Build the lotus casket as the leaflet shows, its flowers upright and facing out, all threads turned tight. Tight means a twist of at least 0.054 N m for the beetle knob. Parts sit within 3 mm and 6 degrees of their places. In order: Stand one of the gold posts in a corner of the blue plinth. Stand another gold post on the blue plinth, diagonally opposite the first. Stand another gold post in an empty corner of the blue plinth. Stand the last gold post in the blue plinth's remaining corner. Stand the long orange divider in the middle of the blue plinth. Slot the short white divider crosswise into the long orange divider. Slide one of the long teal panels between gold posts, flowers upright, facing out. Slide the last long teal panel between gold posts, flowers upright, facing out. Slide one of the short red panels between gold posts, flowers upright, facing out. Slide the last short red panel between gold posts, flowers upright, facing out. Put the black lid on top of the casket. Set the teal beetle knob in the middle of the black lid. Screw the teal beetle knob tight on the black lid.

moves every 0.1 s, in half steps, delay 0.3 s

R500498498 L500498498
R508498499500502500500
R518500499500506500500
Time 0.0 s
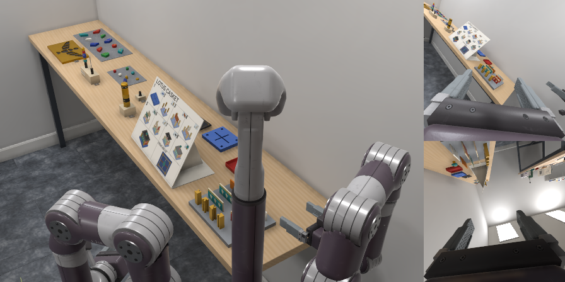C534 R554744519439508579421495439094e592672475 L442751504540507591585461466094e427679447

R538500500500512500500
R562498498500520500500
R582498495500528500500
R594498490500534500500
R593498484500532500500
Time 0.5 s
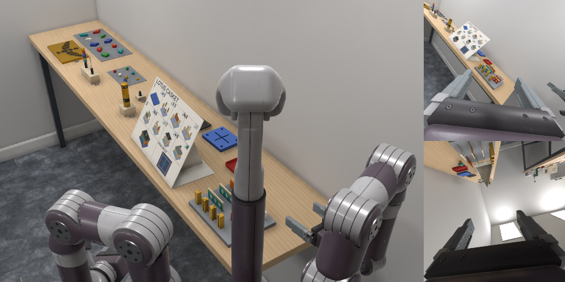C534 R560744519444508583417495444094e594672473 L442751504540507591585461466094e427679447

R585500480500530500500
R565500484500524500500 L500500500
R539498489500516500500
R520498495
R508500497
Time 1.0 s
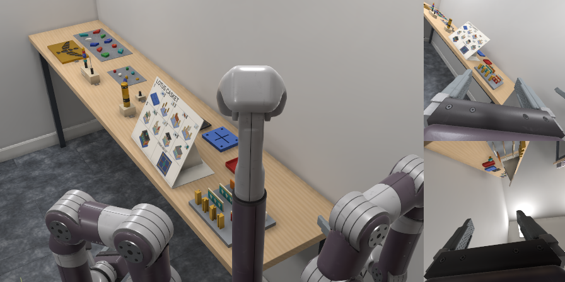C534 R584744515469508595405494469094e603672461 L443751503540507591585461466094e427679447

R502500498500502500500
hold
L500498498500500500460
L496500504500498498460
L489500515498494496460
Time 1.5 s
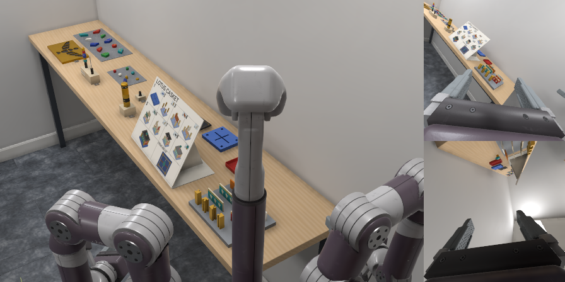C534 R588744514474508596403494475094e605672458 L443751504540507591585461466094e427679447

L476502532493490492480
L463504549491482489500
L454506565489476485500
L449504576489470479500
L449500581490468475500
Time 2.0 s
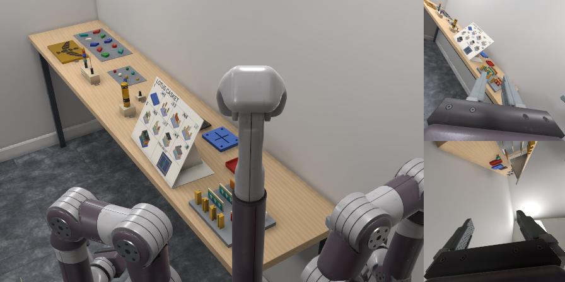C534 R588744514474508596403494475094e605672458 L439751509535508593585456472034e427679449

L453496579494466474500
L461494577496466472500
L467492572498466470500
L471490570500466468500
L478490568502468468500
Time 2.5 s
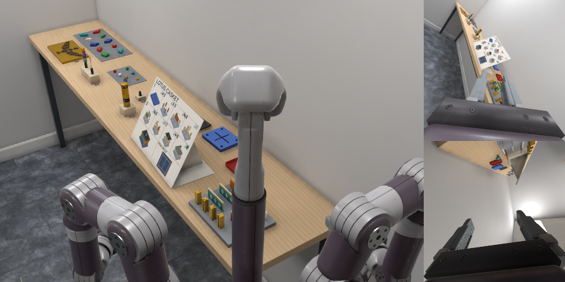C534 R588744514474508596403494475094e605672458 L426752530511511599577437498034e431679460

L486488563506468466500
L492488559508466463500
L500490554509468461500
L507492550511468459500
L513494543513468457500
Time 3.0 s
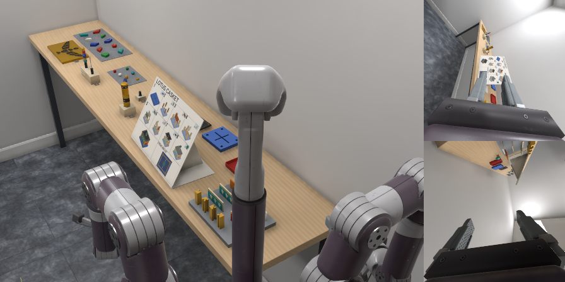C534 R588744514474508596403494475094e605672458 L420749549485509598552416515034e439679471

L522496537513470455500
L530498530515472455500
L538502524515472455500
L543506517517470453500
L551512511517470451500
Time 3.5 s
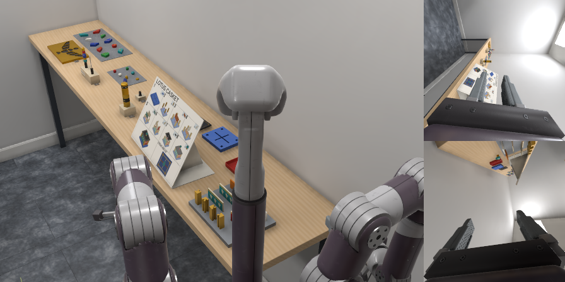C534 R588745514474508596403494475094e605672458 L424748562461508592510401513034e452680480

L558516504519472451500
L566520498519472451500
L571524489519472449500
L577530483517472449500
R498498498 L585534476517470449500
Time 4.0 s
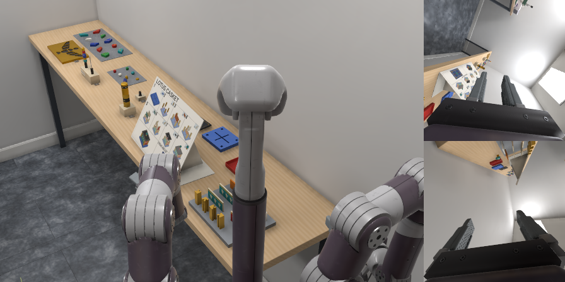C534 R588745514474508596403494475094e605672458 L438751566443516581464407493034e467682485

L592538468517470447500
L594540460515470449500
L595540456513470451500
L595542450511470453500
L595542446509472455500
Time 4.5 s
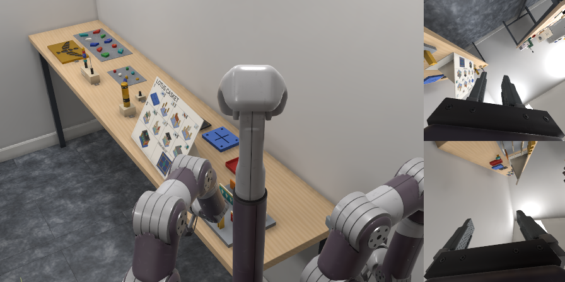C534 R588745514474508596403494475094e605672458 L462761560435534568431438464034e484684485

L592540442507474457500
L590538438507472459500
L588538436506472462500
L590536432504474464500
L582532435500476468500
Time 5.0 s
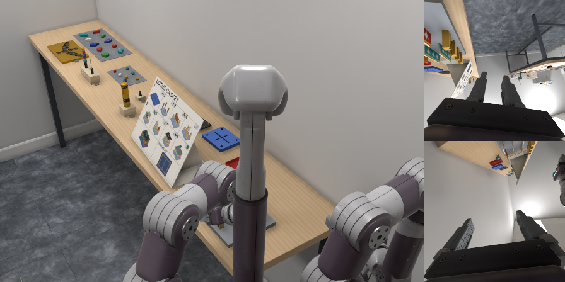C534 R588745514474508596403494475094e605672458 L489772546437555555425474440034e500686480

L570528439500478472500
L551520453501482478500
L530510470499490486500
L513504485497494492500
L504502494
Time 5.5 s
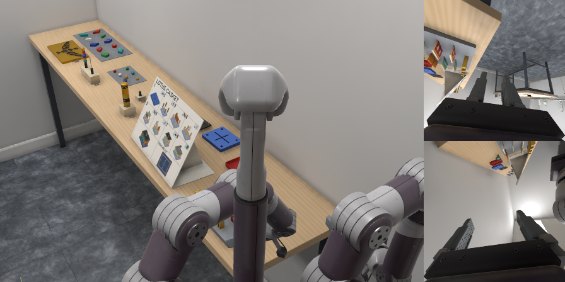C534 R588745514474508596403494475094e605672458 L513781529445571543437498423034e510688473

L498500498500500500500
hold
hold
B500501499
B500504495
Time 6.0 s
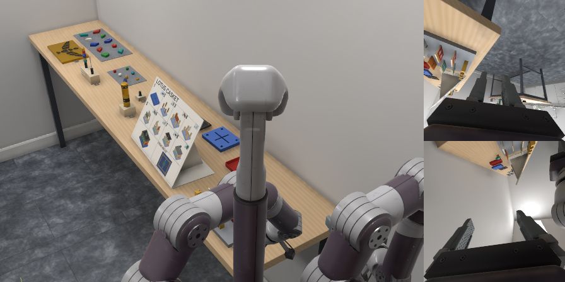C534 R588745514474508596403494475094e605672458 L516783526447574540440500420034e512688472

B501509490
B502514486
B502519482
B502523477
B503527472
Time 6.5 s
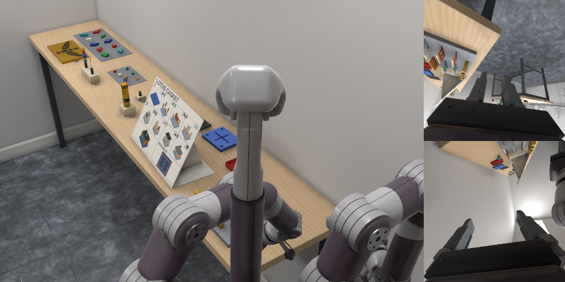C534 R588745512476508597403494477094e604672457 L516783526447574542438500422034e511688472

B504531467
B505535463
B505539459
B506543455
B507547452
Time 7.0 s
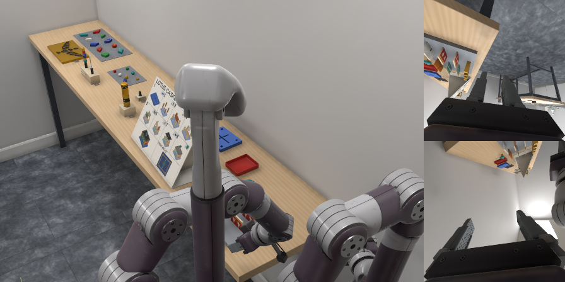C534 R582745506486508599401494487094e594672450 L512783527452574547430500429034e503688473

B507550448
B507553444
B508556441
B509559438
B510562436
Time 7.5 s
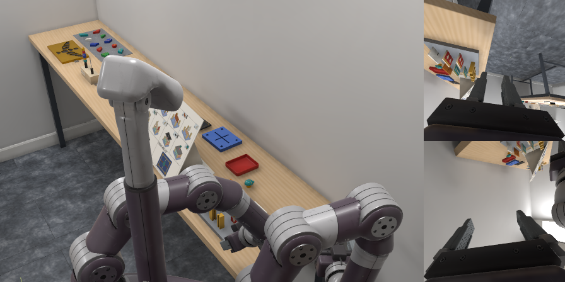C534 R572745496505508600400494505094e574672439 L507783530461574555418500442034e489688478

B510564433
B511566431
B511569428
B511570427
B511571425
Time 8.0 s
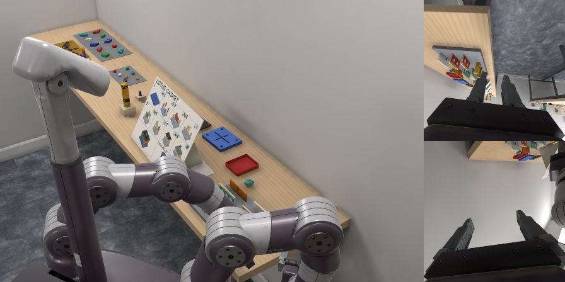C534 R556744485529508595405494529094e545672430 L502782534476574563407500464034e472688488

B512572424
B512573423
B512573424
B513574423
B513573423
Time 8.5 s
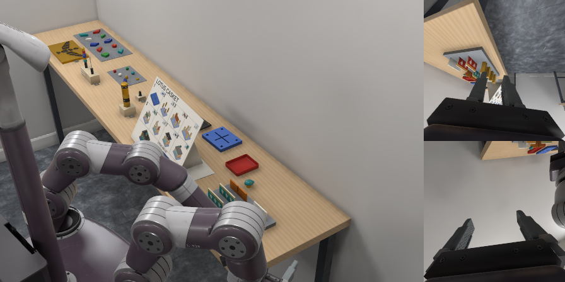C534 R535744478554508584417494555094e509672428 L496782540495574567400500492034e455688505

B512574423
B512573424
B512571425
B511570426
B511570427
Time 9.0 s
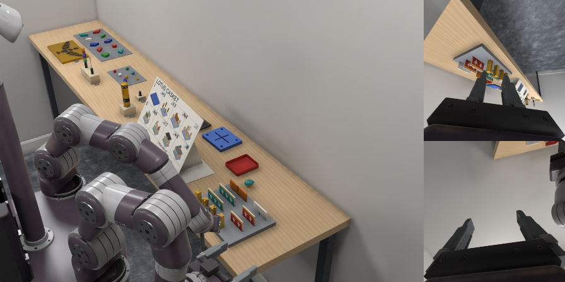C534 R512745478576508564436494577094e473672437 L493782549514574566402500521034e443688527

B511568429
B511566430
B510563434
B509561436
B509559438
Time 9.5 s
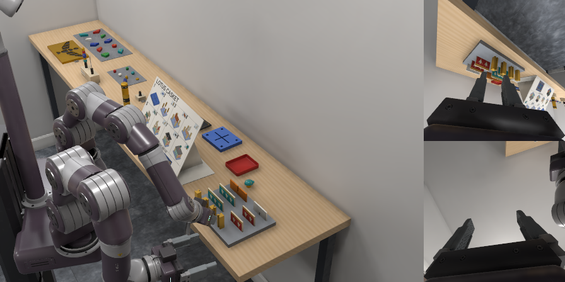C534 R491744484591508540460494591094e442672456 L493782557532574559412500548034e439688550

B508556442
B508552446
B507549449
B506546452
B506543455
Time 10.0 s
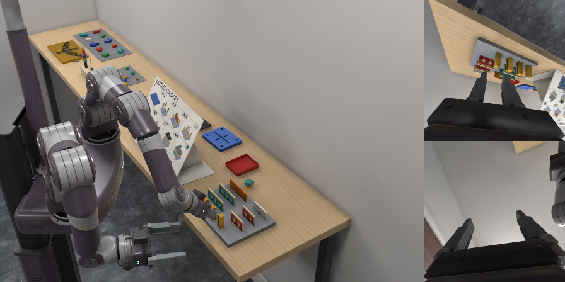C534 R476745493598508518482494598094e421672478 L494783564545574550426500567034e440688570

B505538460
B504534464
B504530469
B504526473
B503522477
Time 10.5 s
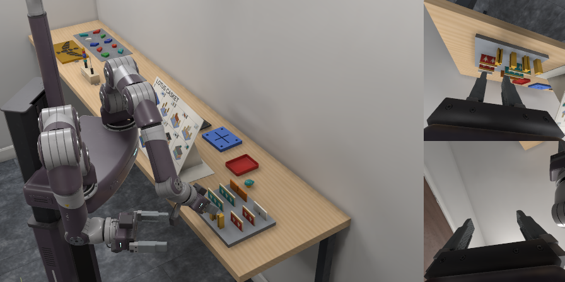C534 R466745502600508501500494600094e409672497 L496783568553574541438500579034e444688584

B502517482
B501513487
B500508492
B500503496
hold
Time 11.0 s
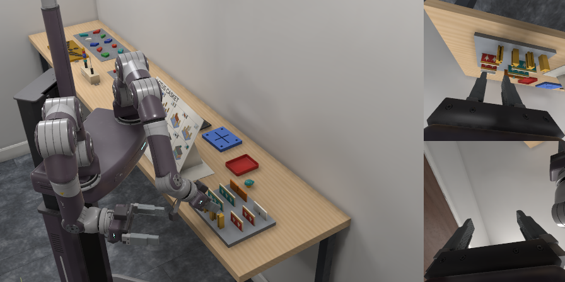C534 R462745507599508492509494599094e404672508 L498783571556574537445500584034e447688592

hold
hold
hold
hold
hold
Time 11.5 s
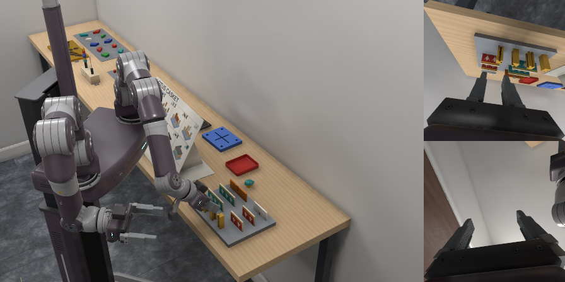C534 R461745507599508491510494599094e403672510 L498783570557574536446500584034e448688593

hold
L507510510
L513522520
L522536530498500501500
L526544534
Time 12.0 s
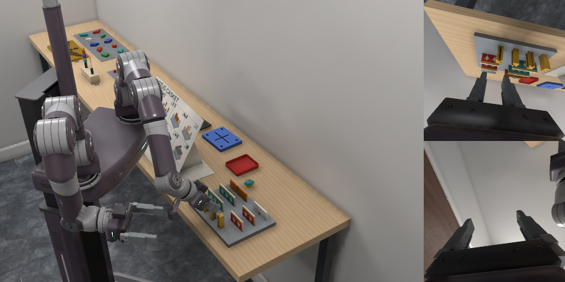C534 R461745507599508491510494599094e403672510 L498783571557574536446500584034e448688593

L522546525498500501500
L514546518
L509540509
L505532506
L502520504
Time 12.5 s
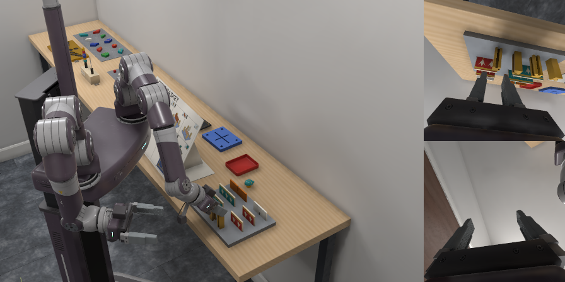C534 R461745507599508491510494599094e403672510 L504794577556575536446500584034e453694593

L500512504
hold
hold
hold
L498498501500500500466
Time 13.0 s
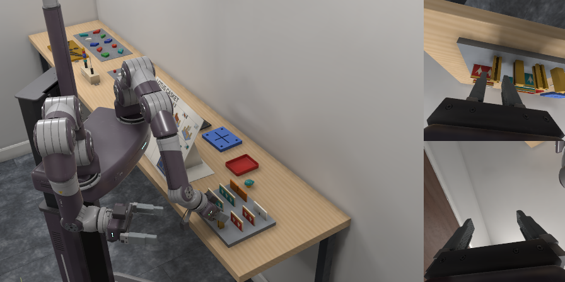C534 R461745507599508491510494599094e403672510 L505801578556575536446500584034e455700592

hold
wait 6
L498496505
hold
hold
hold
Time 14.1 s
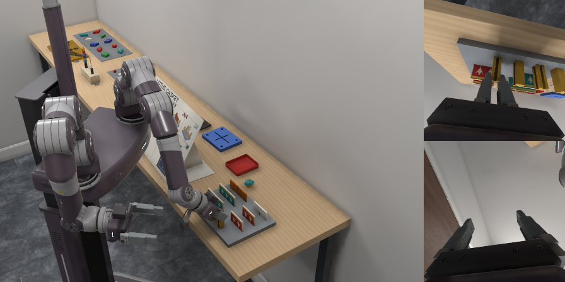C534 R461745507599508491510494599094e403672510 L505801578556575536446500584017e455701592

L499484503
L499466503
L497444503
L499426507
L505418522
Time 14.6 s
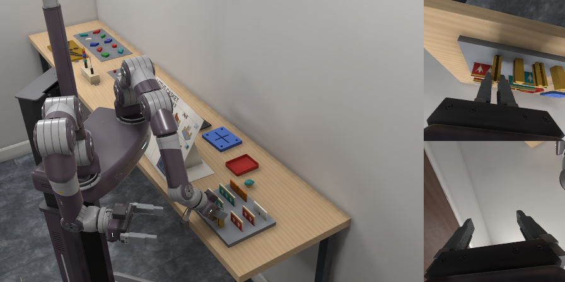C534 R461745507599508491510494599094e403672510 L505799578556575535446500584017e454699593

L513420540
L522444569
L529470594
L533482604
Re499500498 L534484605e513476564
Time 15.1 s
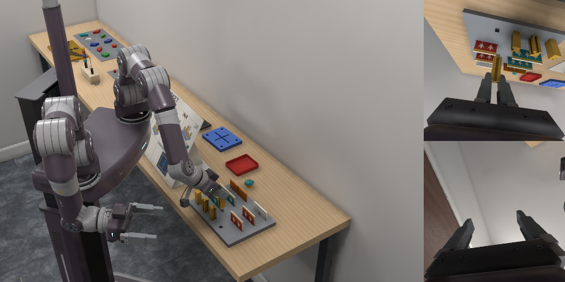C534 R461745507599508491510494599094e403672510 L507779584556575535447501585017e453683600

L534484605
L531484604502498499500
L532484606
L534486605499496498500
L534486605
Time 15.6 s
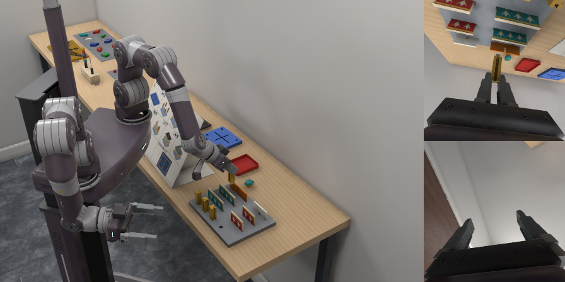C534 R461745507599508491510494599094e403672510 L516775612556575535446500584017e457674617

L533484604
L531484604
L531486604
L530488607502498499500
L524490608
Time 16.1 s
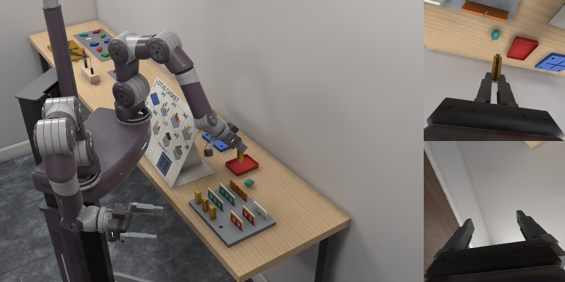C534 R461745507599508491510494599094e403672510 L525771640555575535445501583017e460669633

L518496608
L509502610502498499500
L499508610
L492514609e498514549
Re499500498 L484520608e500518550
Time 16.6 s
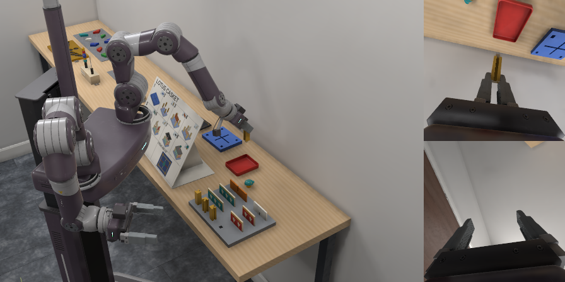C534 R461745507599508491510494599094e403672510 L532769669555575536444501583017e461668648

Re500500496 L477524605502498499500e499522551
L472528604
L472530600
L476540583500498500500e504534549
Re499500494 L481552561e522536545
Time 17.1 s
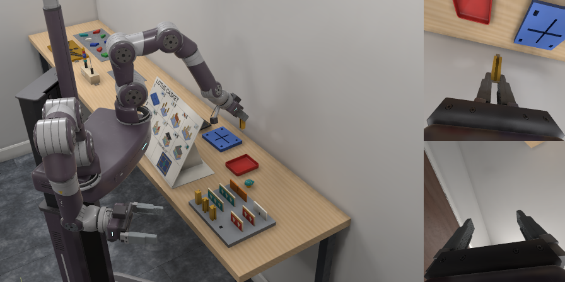C534 R461745508599508491510495599094e403672510 L528774697555575537444500583017e460673662

L489566535e532544536
L495570513
L499558503
L497540499
L497522499
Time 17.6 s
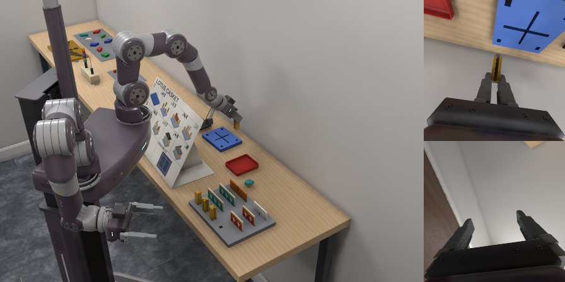C534 R461745508599508491510495599094e403672509 L524788714555575537443500582017e462683674

hold
hold
hold
hold
hold
L499500498
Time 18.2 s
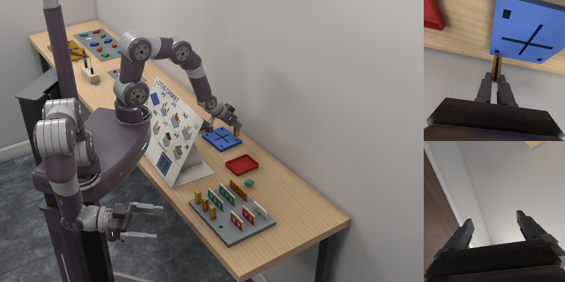C534 R461745508599508491510495599094e403672509 L524796714555575538443500582017e466690676

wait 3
L499504498
L501512497
L501514497
L500512500
L498512501
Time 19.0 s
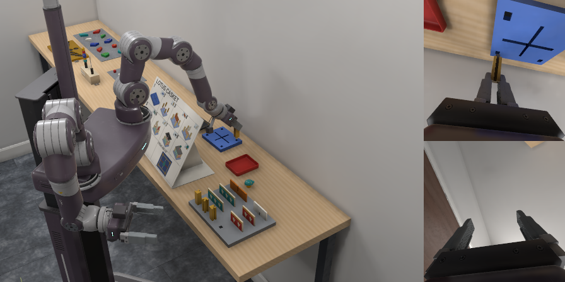C534 R461744508599508491510495599094e403672509 L524797713555575538443500582017e466691676

L498514501
hold
hold
L498500501500500500517
hold
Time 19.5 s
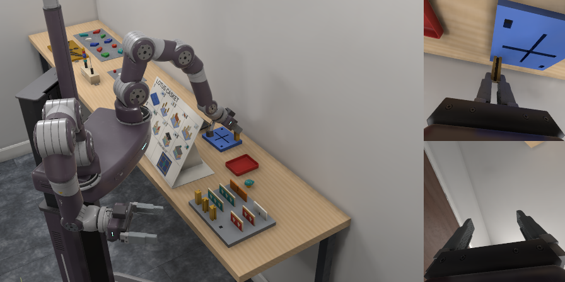C534 R461744508599508491510495599094e403672509 L524801713555575538443500582017e468694677

hold
hold
L500496500
L497484499
L496470495
L501454488
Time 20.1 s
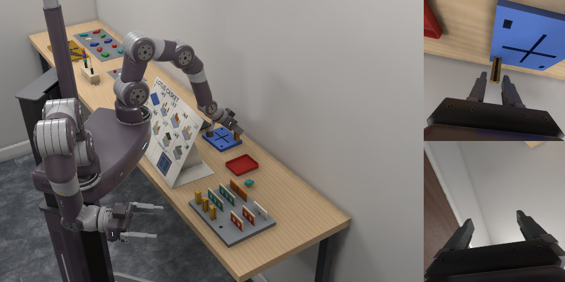C534 R461744508599508491510495599094e403672509 L524801713555575538443500582034e468695677

L510446478
L533462457
L555484436500502500500
L570496425
L573498424498502501500
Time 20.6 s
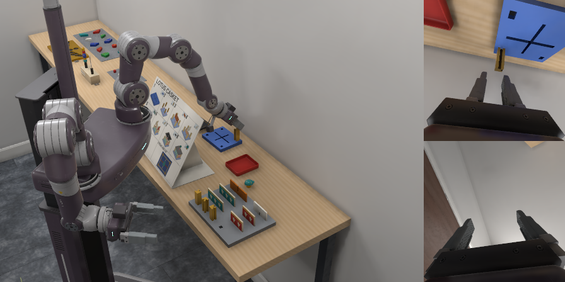C534 R461744508599508491510495599094e403672509 L525792711555575538443500582034e466687673

L571500423
L568498422498502501500
L559496417
L550496410500502500500
L530498406498504501500
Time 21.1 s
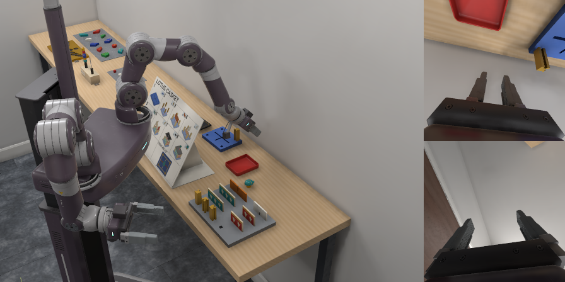C534 R461745508599508491510495599094e403672509 L543790691555575537444500583034e478686662

L511498401
L483498403
L458498409
L439498418
L426498428
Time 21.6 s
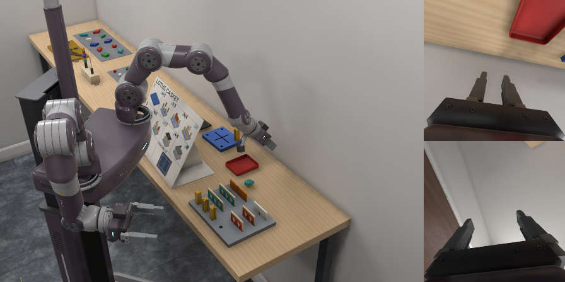C534 R461745507599508491510494599094e403672509 L554790666554576535445500584034e487686647

L419498435
L417500441
L415500442
L414500440499502503500
L414500440
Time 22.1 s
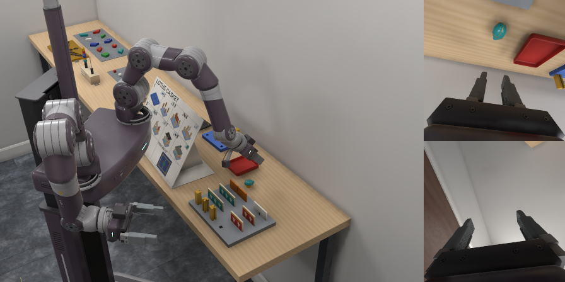C534 R461745507599508491510494599094e403672509 L538790643555576535446501584034e479683632

L415500442
L415500442
L417500441
L418502438
L423504436
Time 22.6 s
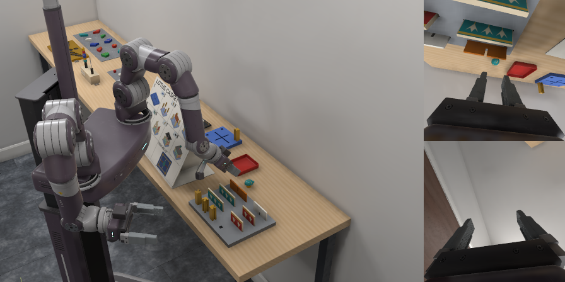C534 R461745507599508491510494599094e403672509 L514790625555576534447500585034e467680618

L436508434
L451510434
L467510445
L482508460
L493506479
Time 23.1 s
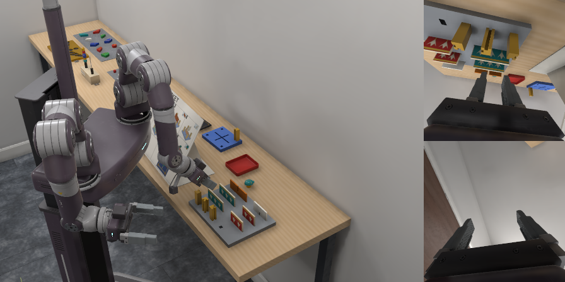C534 R461745507599508491510494599094e403672509 L493791607555576534447500585034e452680603

hold
hold
hold
hold
L499498503
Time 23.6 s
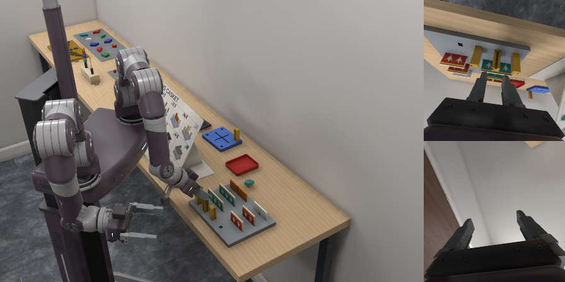C534 R461745507599508491510494599094e403672509 L489793597554577534446500584034e448682597

L500498504
hold
L500498504
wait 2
L507512506
L513526510
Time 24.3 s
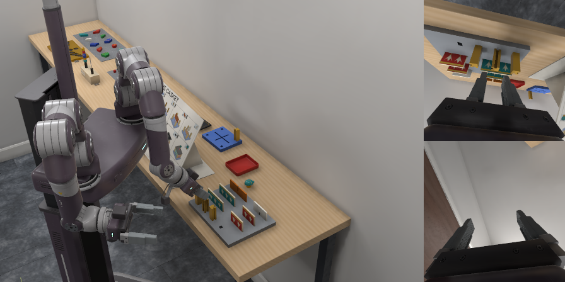C534 R461745507599508491510494599094e403672509 L489792598554577534446500584034e448682597

L514532511498498501500
L510532509
L504522505
L500512504
L499504503
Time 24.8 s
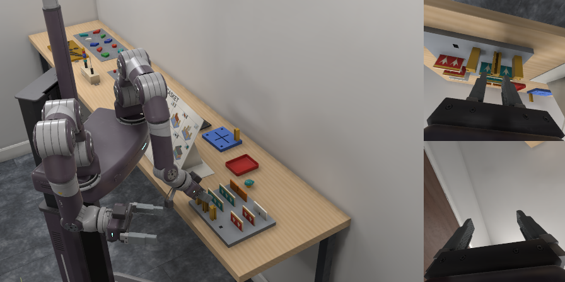C534 R461745507599508491510494599094e403672509 L491798599554577535445500584034e451686596

hold
hold
L498498501500500500466
hold
L499500503
hold
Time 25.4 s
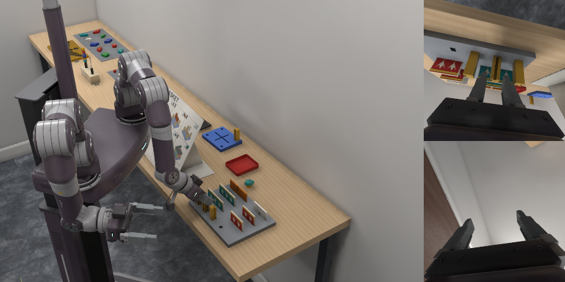C534 R461745507599508491510494599094e403672509 L492801600554577534446501584034e452689596

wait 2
L499484503
L499466503
L499444503
L501428506
L511420519500494500500
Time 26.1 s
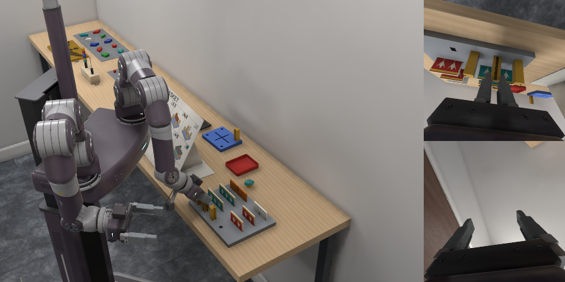C534 R461745507599508491510494599094e403672509 L492800600554577534446500584017e452688596

L522424539502486499500
L537450564502476499500
L551480585502470499500
L559494594502466499500
L558498597502466499500
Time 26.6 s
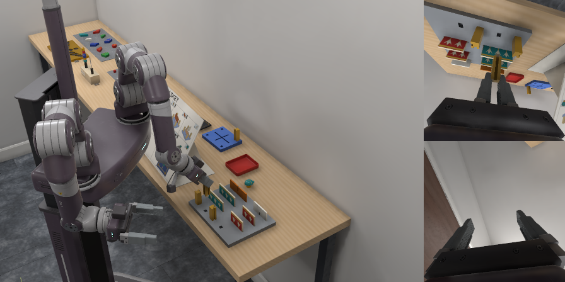C534 R461745507599508491510494599094e403672509 L494781603552577536442501582017e451672604

L556498596502466499500
L556498596502466499500
L549498596502464499500
L543498601501464497500
L535498603499464498500
